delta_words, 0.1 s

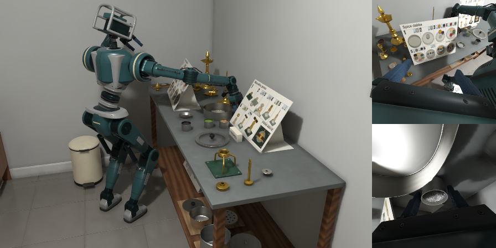R 343 789 2007, 32 93 -19, 49 1 87, 65. L -352 452 2436, 75 62 -24, -37 9 -92, 110. Base. Camera 1621, 0 40 92, 100 0 0

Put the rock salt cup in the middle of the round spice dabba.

R tipaway 0 close 16 B500500500
